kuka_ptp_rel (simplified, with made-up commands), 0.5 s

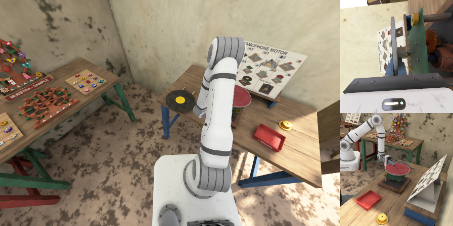R joints 9 45 134 54 -89 89, 512 -255 174, 45 -89 -1, 0 1 -100, 8. Torso joints 539. Base. Camera -3 147 740, 58 -2 -81, -4 -100 0

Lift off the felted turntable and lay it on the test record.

PTP_REL {A1 0.02, A2 -3.97, A3 0.97, A4 -0.02, A5 1.09, A6 -2.33}
GRIP(0.1)
